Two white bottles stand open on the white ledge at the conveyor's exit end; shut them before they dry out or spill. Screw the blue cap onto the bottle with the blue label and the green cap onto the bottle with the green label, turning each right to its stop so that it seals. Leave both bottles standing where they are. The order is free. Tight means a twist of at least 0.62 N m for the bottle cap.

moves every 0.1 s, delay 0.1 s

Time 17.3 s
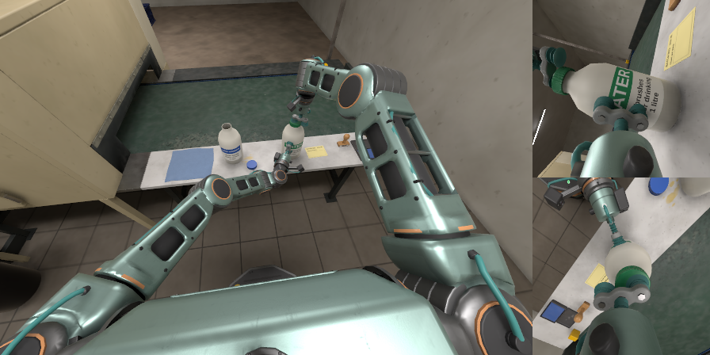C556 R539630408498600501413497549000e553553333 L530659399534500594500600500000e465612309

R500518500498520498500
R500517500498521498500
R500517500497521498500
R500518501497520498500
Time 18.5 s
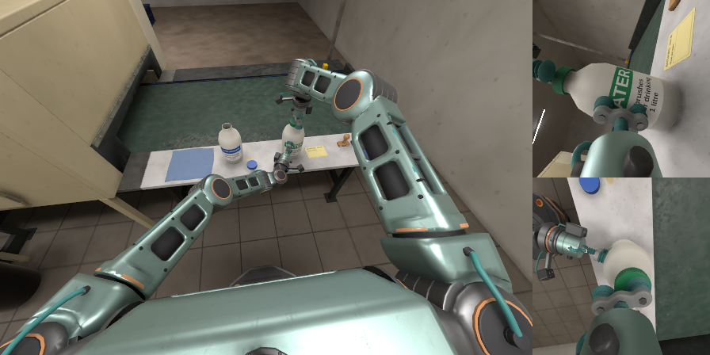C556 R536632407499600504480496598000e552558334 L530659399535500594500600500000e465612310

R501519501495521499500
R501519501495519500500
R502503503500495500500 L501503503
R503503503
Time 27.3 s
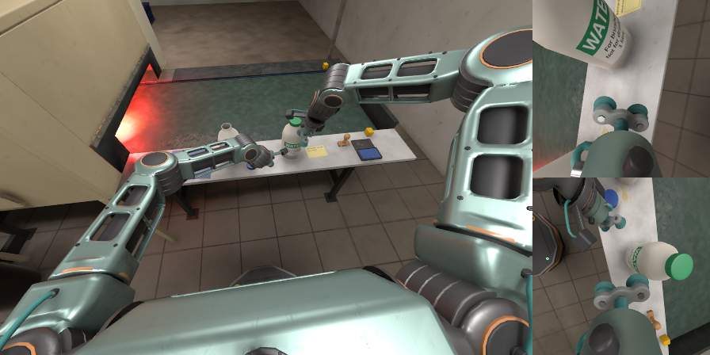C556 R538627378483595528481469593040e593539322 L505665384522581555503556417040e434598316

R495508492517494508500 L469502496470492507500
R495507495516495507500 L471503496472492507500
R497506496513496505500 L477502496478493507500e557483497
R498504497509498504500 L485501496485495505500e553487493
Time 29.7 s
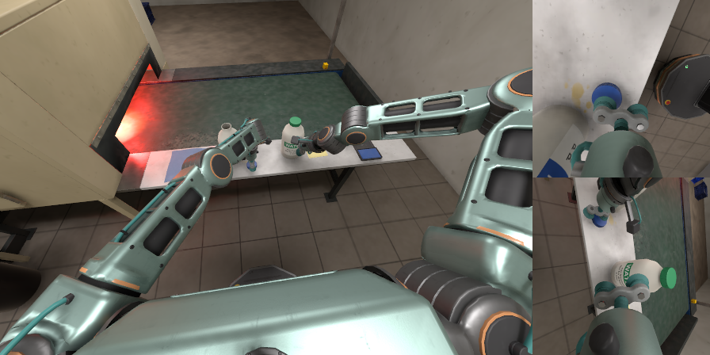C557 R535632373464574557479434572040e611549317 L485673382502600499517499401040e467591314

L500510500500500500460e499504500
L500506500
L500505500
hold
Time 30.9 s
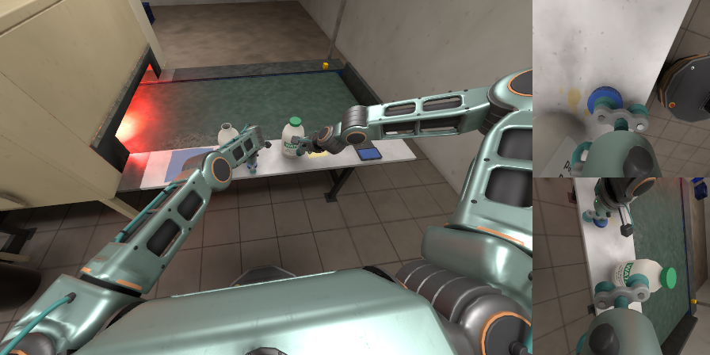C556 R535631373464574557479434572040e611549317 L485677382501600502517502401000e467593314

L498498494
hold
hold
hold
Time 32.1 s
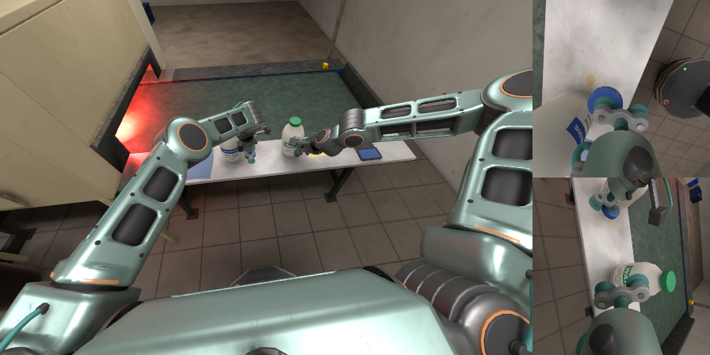C556 R531633374463571560480430569040e610550318 L484654382501600503522503403000e458573318

R452517503519497506500 L492450498496486499500
R447518504521497507500 L491450498496484499500
R448519503521497508500 L491450499496482499500
R449521503520498507500 L488452504496479499500
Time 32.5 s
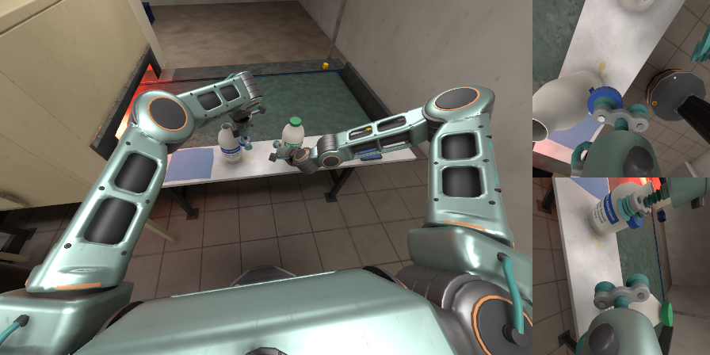C557 R511640375455549575484413547040e600562327 L481632381501600503543502410000e454559317

R451523503519499506500 L483457510497475499500e513486494
R451525504518499506500 L475472520497471499500e515499497
R451526504518499506500 L468486528497469498500
R451527506518499506500e433553496 L471496528498474498500
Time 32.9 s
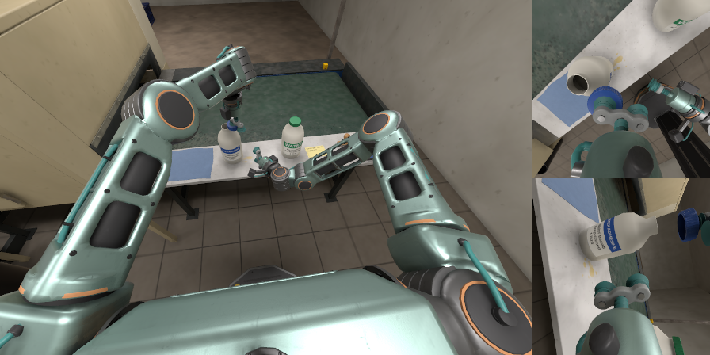C556 R490649377450524583491403523040e577582335 L472617388500600502574501433000e458553315

R452526508516499505500 L477501524499480498500
R461518512512500504500 L485502515498487498500
R472509515507500502500 L491502507498493498500
R484503513 L496504502499497497500
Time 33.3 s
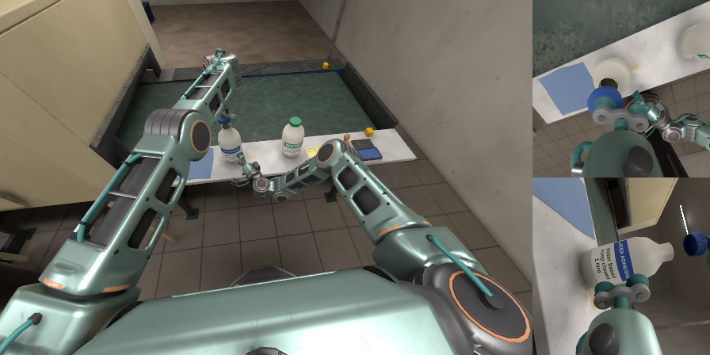C557 R473659381449504586497400504040e553602331 L464616396499600501589501455000e461565316

R493501510501500500500 L499507500e494500501
L500507499e494497501
R499500502 L500505499498500496500e494496500
L500503499
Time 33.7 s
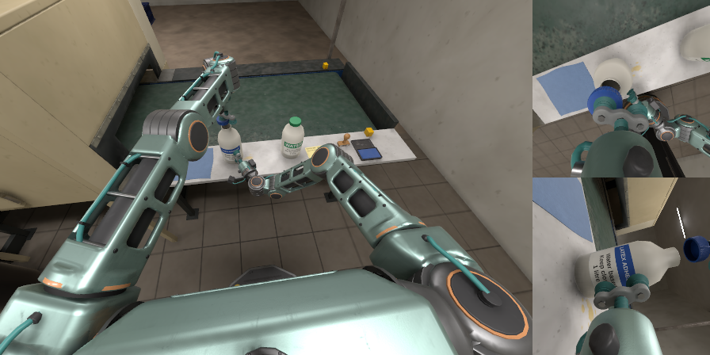C557 R469659384448503586498400502040e549605330 L463618397500600502590501456000e459565317

L500501499498500496500
hold
hold
hold
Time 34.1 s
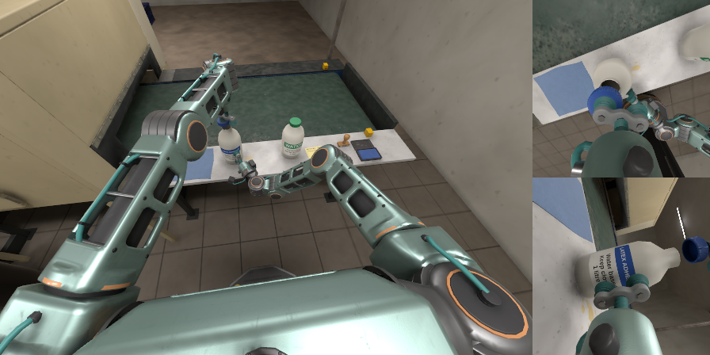C556 R469660384448503586498400502040e549605329 L463620397501600501590500456000e458566317

hold
hold
hold
L501500500
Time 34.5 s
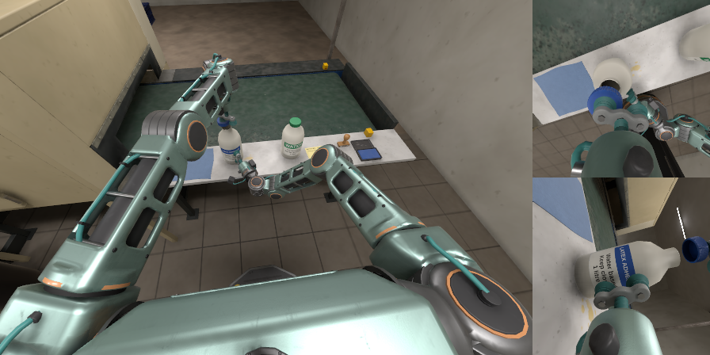C556 R469660384448503586498400502040e549605329 L463620397501600501590500456000e458566317

L501501501
L501501501
hold
hold
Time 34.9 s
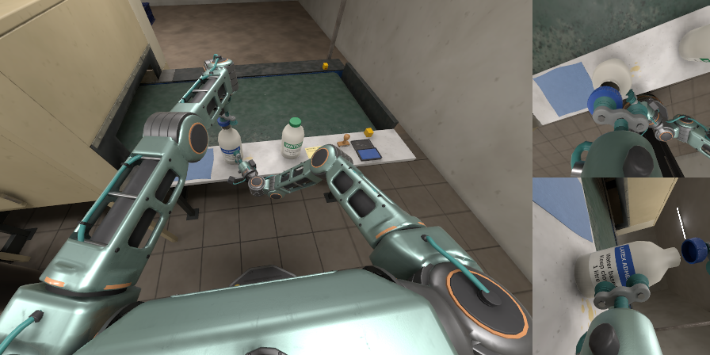C556 R469660384448503586498400502040e549605329 L464620398501600501590500456000e458567317

L502506501
L503512504
L502514504
L500512502499500496500e497505501
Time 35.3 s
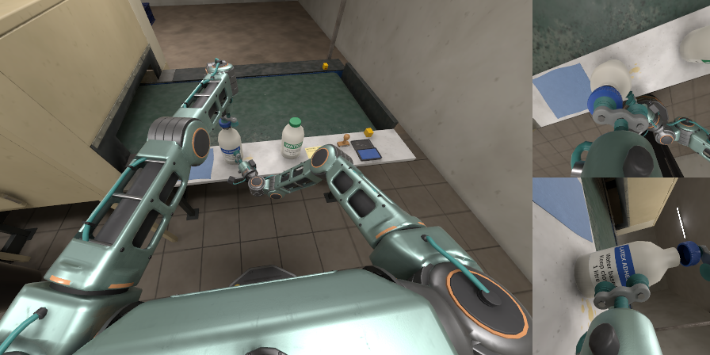C556 R469660384448503586498400502040e549605329 L465623399501600501590500456000e458570317

Re501501500 L500508500e497497500
L500504499e497495500
Re501503502 Le497499500
Re501500503
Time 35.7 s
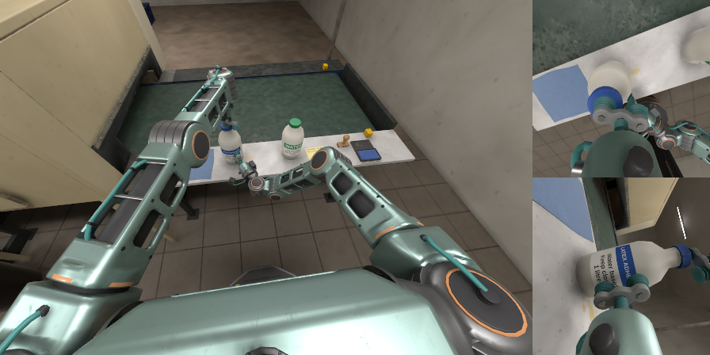C557 R469662384448503586498400502040e549608329 L465628399502600501590499456000e458574318

hold
hold
hold
hold
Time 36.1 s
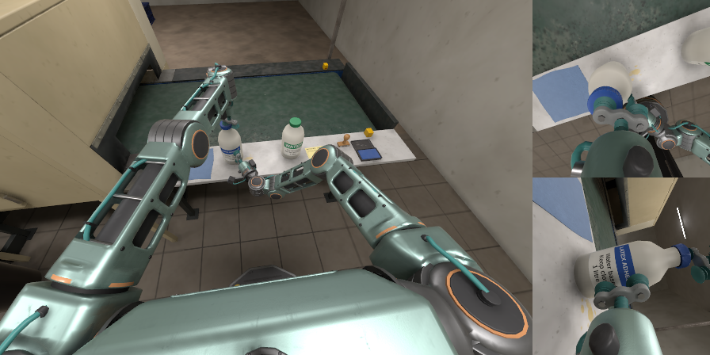C557 R469660384449503586498400502040e550606329 L465626399502600501590499456000e458572317

hold
hold
hold
L499501499
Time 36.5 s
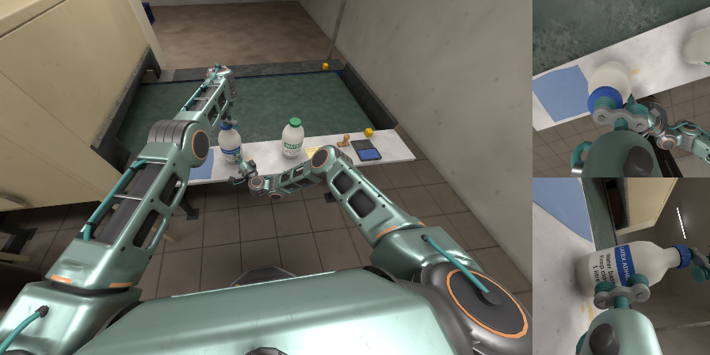C557 R469660384448503586498400502040e550606329 L465626399502600501590499456000e458572318

L499502498e498493500
Re500500500 L500503498e497491499
L500503499e498495500
Re502502502 L500505499e498502500
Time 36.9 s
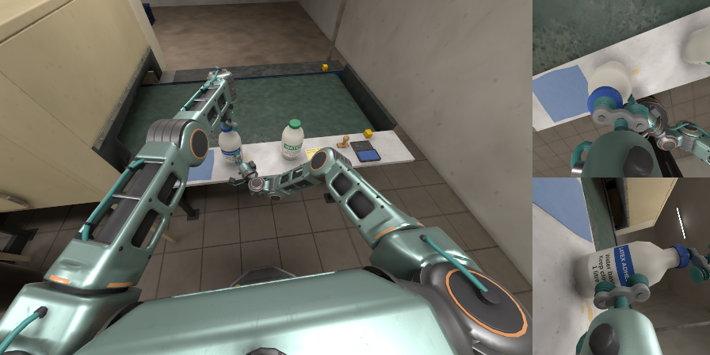C556 R469662384448503586498400502040e549607329 L465629399502600501590499456000e457571318

L500502500e499501500
Re502502502 L500506499e499504500
L499503500e499502500
Re501502502 L499506498e499505500
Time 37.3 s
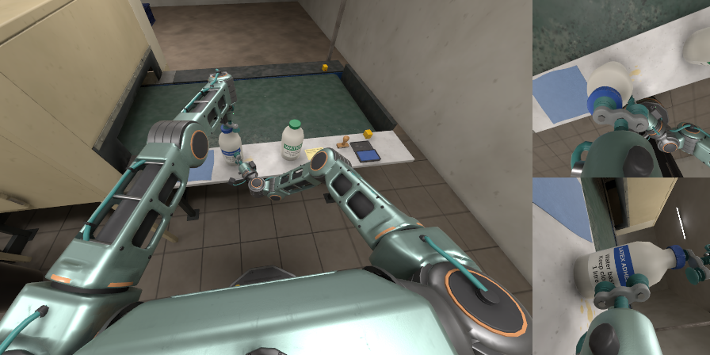C556 R469662384448503586498400502040e549607329 L465631399502600501590499456000e457572318

R500501501 L500502501
hold
hold
R500500500 L501501500
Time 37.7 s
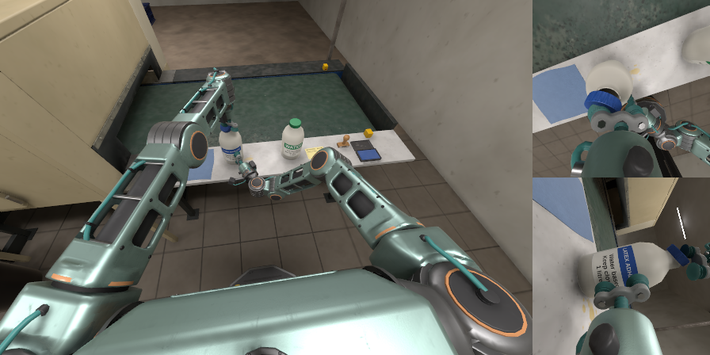C556 R470662384448503586498400502040e549607329 L464630399504600500590496456000e456573318

hold
hold
L500501501501500502500
hold
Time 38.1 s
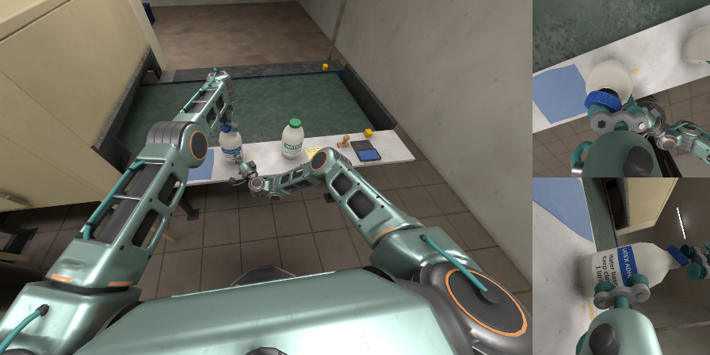C556 R470662384449503586498400502040e549608329 L464630399504600500590497456000e456573318

hold
hold
hold
L500500500500500500540
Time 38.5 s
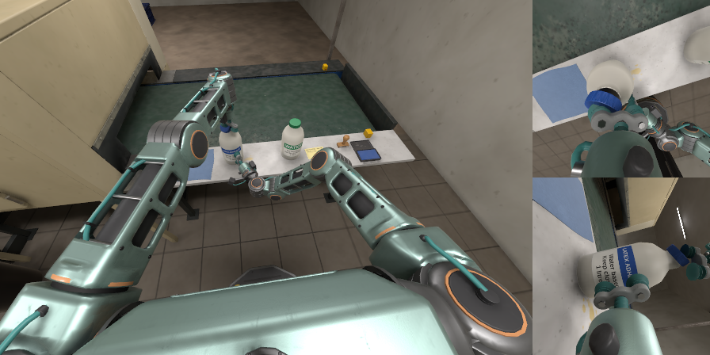C556 R469662384448503586498400502040e549608329 L464630399502600500590498456000e457572318

L500499499
L499497499
L499496499
L499494499
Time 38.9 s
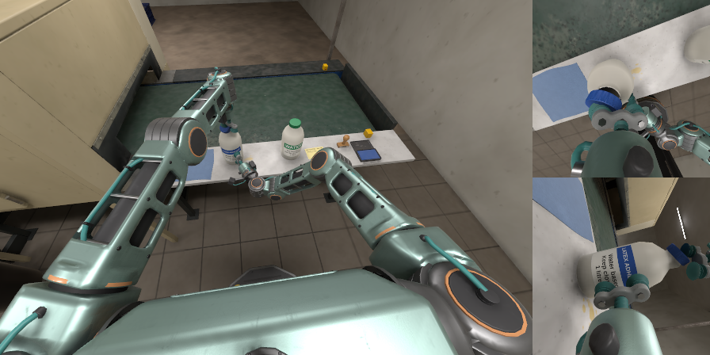C556 R469662384448503586498400502040e549608329 L464629398502600500590499457040e457571318

L499493499
L499491499
L499489498
L499487498
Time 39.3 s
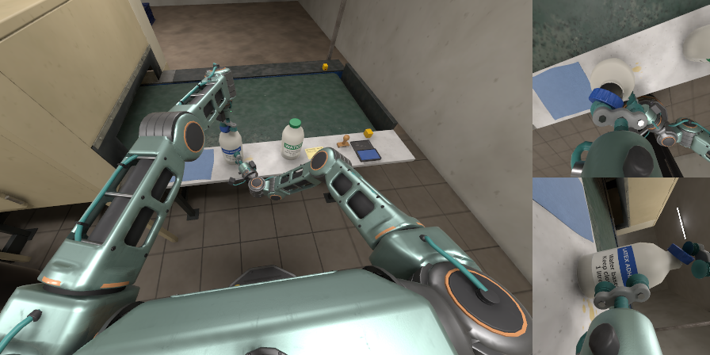C556 R469662384448503586498400502040e549608329 L463627397502600500590498457040e456567317

L499486498
L500486499
L500488499
L500491500
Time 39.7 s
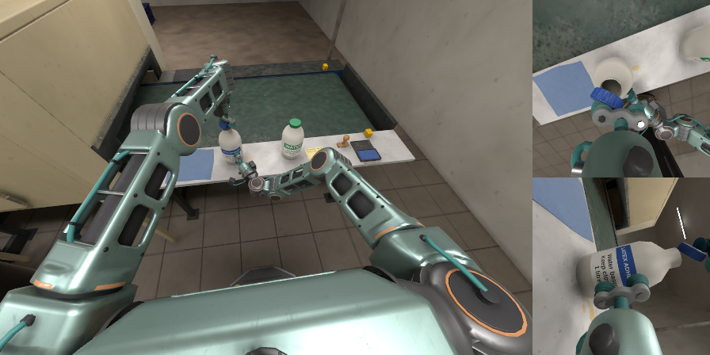C556 R469662384448503586498400502040e549608329 L463621397502600501590498457040e456562317

L499494500
L500497500
hold
hold
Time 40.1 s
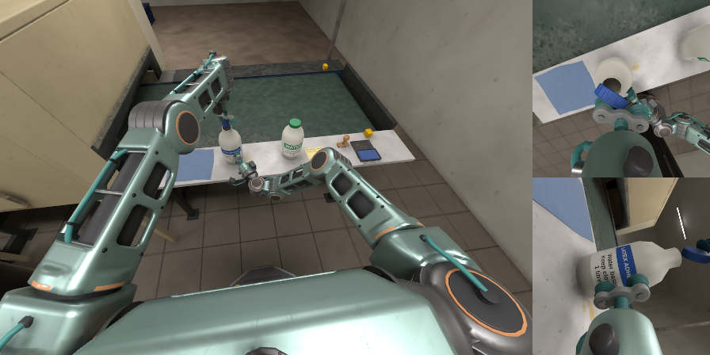C556 R469662384448503586498400502040e549608329 L463619397502600501590498457040e456561317

hold
hold
hold
hold
